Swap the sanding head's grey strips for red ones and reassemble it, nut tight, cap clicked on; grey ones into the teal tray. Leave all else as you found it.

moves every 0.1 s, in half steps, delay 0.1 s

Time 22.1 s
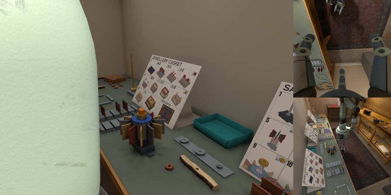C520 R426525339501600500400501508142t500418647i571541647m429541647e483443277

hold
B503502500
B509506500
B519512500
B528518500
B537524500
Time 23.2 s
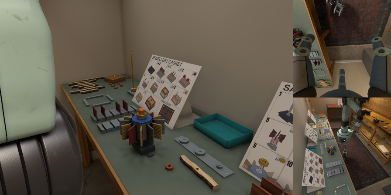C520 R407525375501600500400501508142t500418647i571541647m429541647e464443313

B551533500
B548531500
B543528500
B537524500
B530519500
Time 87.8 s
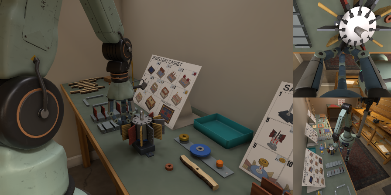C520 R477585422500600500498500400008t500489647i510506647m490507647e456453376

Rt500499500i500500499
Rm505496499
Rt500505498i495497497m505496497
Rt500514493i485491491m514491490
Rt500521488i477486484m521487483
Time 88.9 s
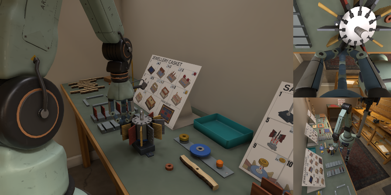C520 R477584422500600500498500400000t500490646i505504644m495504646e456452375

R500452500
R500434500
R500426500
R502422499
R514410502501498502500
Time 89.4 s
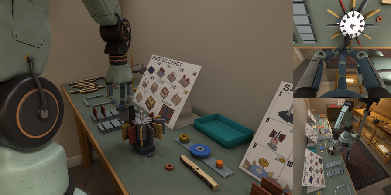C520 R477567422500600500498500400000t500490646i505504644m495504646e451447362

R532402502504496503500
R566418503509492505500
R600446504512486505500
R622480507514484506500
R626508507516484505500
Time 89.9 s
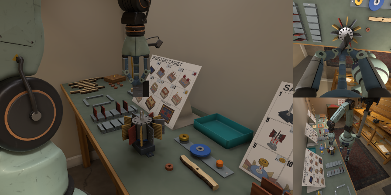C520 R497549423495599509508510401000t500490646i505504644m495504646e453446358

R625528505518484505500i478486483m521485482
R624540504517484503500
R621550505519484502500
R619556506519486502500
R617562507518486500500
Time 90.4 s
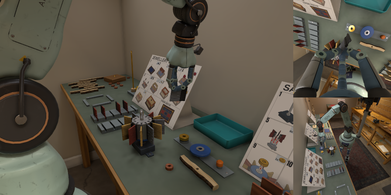C520 R530559425487596524522527406000t500490646i505504645m495504646e476455369

R615568508518486500500
R609572509516486501500
R605574509516488501500
R604580512518488500500
R598582514517488498500
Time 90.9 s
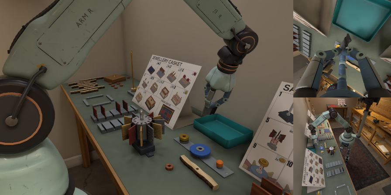C520 R560578428481591537533541415000t500490646i505504645m495504646e504476374

R577580516515492499500
R552576519511494499500
R520568523
R495560527
R487544524
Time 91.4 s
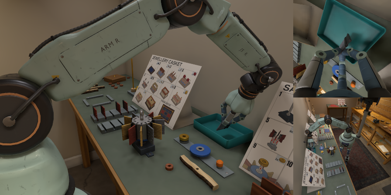C520 R571596433479588543537548420000t500490646i505504645m495504646e517496377

R490530516
R495518507
R499506503502500499500
hold
hold
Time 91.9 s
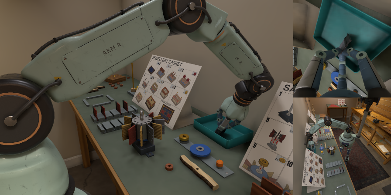C520 R570600435480588543538548421000t500490646i505504645m495504646e517498379

Rt500516491i483489488m516488488
Rt500506497i494496496m506496496
Rt500499500i501500500m499500500
Rt500497500i503501500m497501500
Rt500496500i504502500m496502500
hold
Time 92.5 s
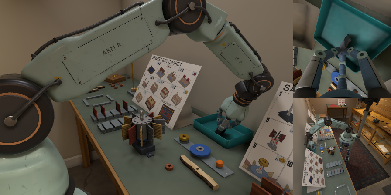C520 R570600435480588543538548421005t500486647i507505645m492505646e517498379

hold
Ri503501501m496502500
Ri503501501
Ri503501501
hold
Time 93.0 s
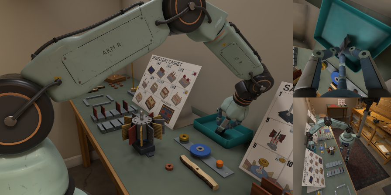C520 R570600435480588543538548421013t500484647i511507646m488508646e517498379

hold
Ri501500501
R500492496
R505474488
R496462487499498498500t500501500
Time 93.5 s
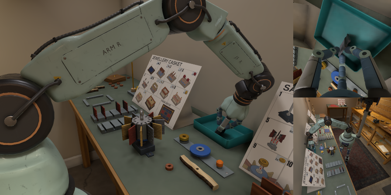C520 R571598434480588543538548421015t500484647i513508647m487508646e517496378

R472456489496496497500
R442458504495492494500
R409468523491488491500
R391478536490486489500
R383484544489484487500
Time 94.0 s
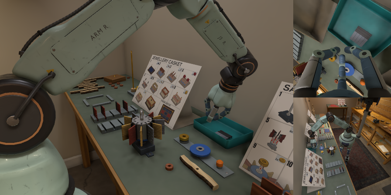C520 R552589437483591537547541422014t500485647i513508647m487508646e502480381

R386490549488484490500
R387494556488484490500
R388496557488484490500
R388498562489484492500
R391500564489486492500
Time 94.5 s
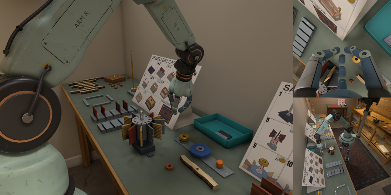C520 R521587452488596525562527427014t500485647i513508647m487508646e483471389

R392500566491486491500
R391502569489484492500
R395504572489484492500
R397506575490484494500
R399506576490484494500
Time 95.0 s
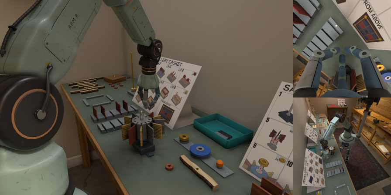C520 R492588471494599513574514434014t500485647i513508647m487508646e468474400

R400508578490484494500
R402510582490484494500
R410510580488486495500
R417512576491486495500
R434512561494488496500
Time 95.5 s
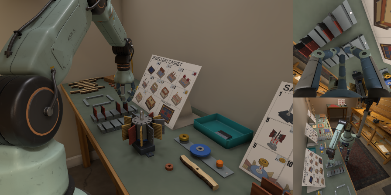C520 R467591493499600502583502445014t500485647i513508647m487508646e456489415

R459510538496494497500
R479506521497498499500
R491504509500498500500
R497502504
hold
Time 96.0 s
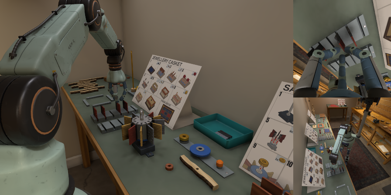C520 R461592498500600500585500448014t500485647i513508647m487508646e452496419

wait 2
R501508497500498500500
R500516496500496500500
R498524496
R499526498
R500522500
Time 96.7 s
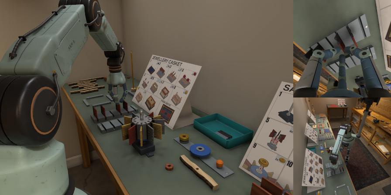C520 R461596498500600500586500449014t500485647i513508647m487508646e453498420

R500516500
hold
hold
Rt500505500i495497500m504498500
hold
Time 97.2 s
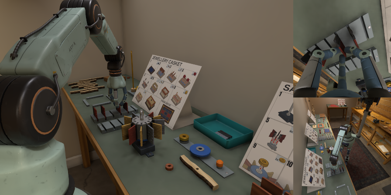C520 R461599498500600500586500449014t500486647i513508647m487508646e453499420

Rt500505500i495497499m504498500
Rt500501500i499499499m504497500
Rm504497500
Rm505497499
Rm505497499
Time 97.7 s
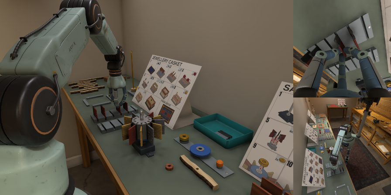C520 R461599498500600500586500449006t500489647i511506647m491504647e453499420

Rt500506497i493496496m506497496
Rt500514493i482491490m515492490
Rt500520488i474486481m523488481
Rt500520487i473485480m524487480
Rt500519488
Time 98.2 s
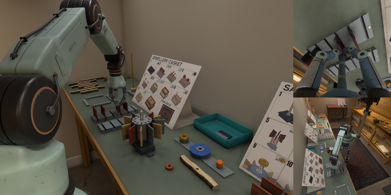C520 R461599498500600500586500449000t500493646i510505646m494502645e453499420

hold
hold
R500480500
R500456500
R500430500
R501414497498496501500
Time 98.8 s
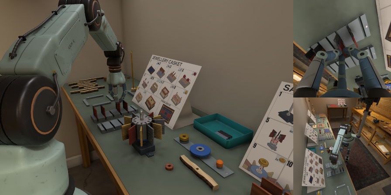C520 R461590498500600500586500449000t500493645i509505646m495502645e452494418

R504414489498480501500
R506424475500458500500
R508438458500432500500
R512450443500408500500
R514464437500398500500
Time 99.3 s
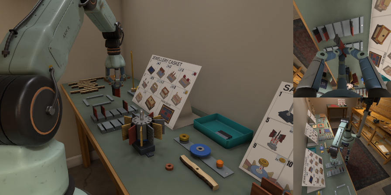C520 R463571489500600501600500497000t500493645i509505646m495502645e453478408

R516472437500396500500
R515480435499394498500
R513484436499392498500
R513486436497392499500
R515490435497394499500
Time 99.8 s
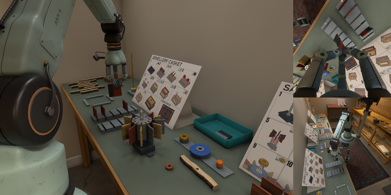C520 R466565471500600501556500583000t500493645i509505646m495502645e453464394

R515492435498394501500
R513494436500394500500
R516496437499394498500
R515498435499394498500
R513498436497392499500
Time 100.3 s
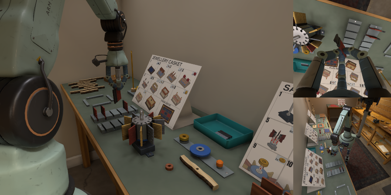C520 R470564453500600501460499592000t500493645i509505646m495502645e453456382

R513500436499392498500
R515502435500392500500
R515504435500394500500
R514506437499396498500
R514508437499398498500
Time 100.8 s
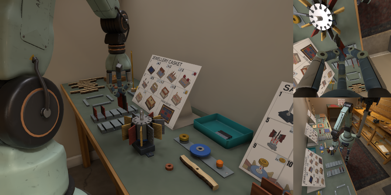C520 R474565435500600501401500516000t500493645i509505646m495502645e452450370

R512512443499404498500
R509514451497420499500
R507514468497446499500
R505512482500468500500
R503508492500484500500
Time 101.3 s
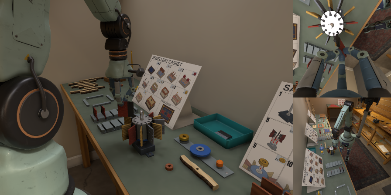C520 R476569424500600500411500454000t500493645i509505646m495502645e452448365

R500504496
hold
R500500500
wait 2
R500500500500498500500
hold
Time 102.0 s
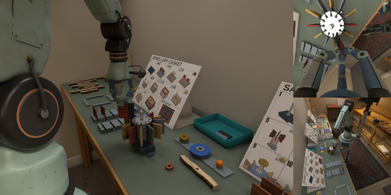C520 R477569424500600500413500451000t500493645i509505646m495502645e452448365

hold
R500504500498498496500
R503506501495496494500
R501506502496498495500
R500506500
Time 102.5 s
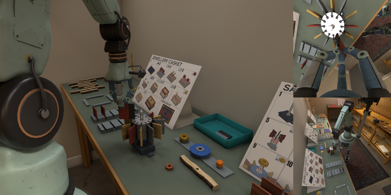C520 R477570424503600497414501450000t500493645i509505646m495502645e452448367

R499508498
R499508498
R500506500
hold
hold
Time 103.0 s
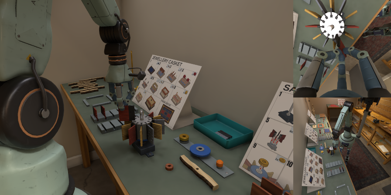C520 R477572424503600497414501450000t500493645i509505646m495502645e452449368

hold
R500514500
R500532500
R500546500
R500550500
R500546500
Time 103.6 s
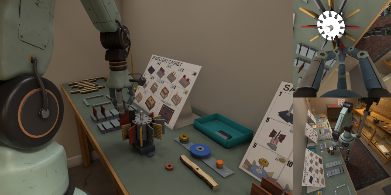C520 R477579424503600497414501450000t500493645i509505646m495502645e454452374

R500536500
R500520500
hold
hold
hold
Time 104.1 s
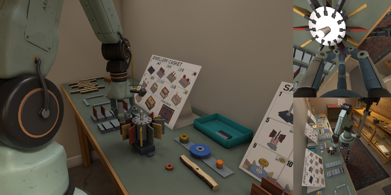C520 R477586424503600497414501450000t500493645i509505646m495502645e456454378

R500500500t500510495i486492492m513493492
Rt500499500i499500500m501500500
Rt500498500i502501500m498501500
Rt500496499i503502499m497502499
Rm497502499
Rt500498500
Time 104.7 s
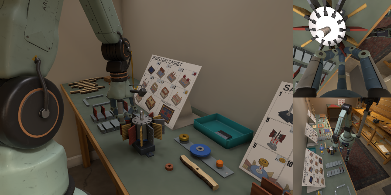C520 R477586424503600497414501450007t500489645i513507646m492504645e456454378

Rm497502500
Rt500498501i500500501m497502501
Rt500498501
Rt500498501m498502502
Rt500498501
hold
Rt500499500
R500490500
R500468500
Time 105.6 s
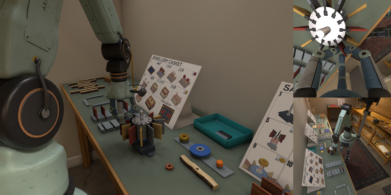C520 R477586424503600497414501450014t500485647i513507647m487507647e455453377

R507456514
R520460537501502502500
R533480553502502504500
R537508558504502505500
R528526544
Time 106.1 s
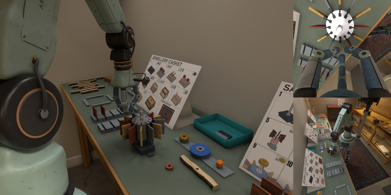C520 R482577432501600499413500451014t500485647i513507647m487507647e457454378

R514530520
R502530504
R499526498
R500518500
R500508500
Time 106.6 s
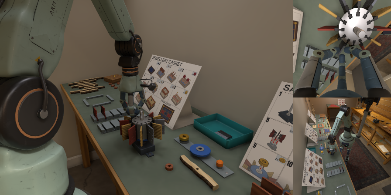C520 R484585436500600500413500451014t500485647i513507647m487507647e460458384

hold
hold
Rt500505500i496498500m505497500
hold
Rt500505500i495498500m505497499
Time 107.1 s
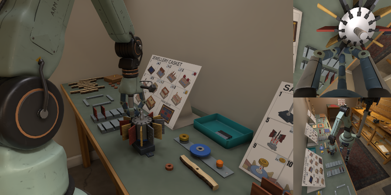C520 R484586436500600500413500451008t500488647i510506647m490506647e460458384

Rt500499500i499500500m506497499
Rt500502499i499499499m504497499
Rt500510495i490493493m511493493
Rt500518490i480488486m519488485
Rt500522487i475485481m525485479
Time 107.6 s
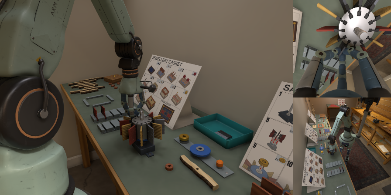C520 R484586436500600500413500451001t500489646i507504645m495504646e460458384

Ri477486482m523485480
hold
hold
R500486500m522485481
R500470500
R500450500
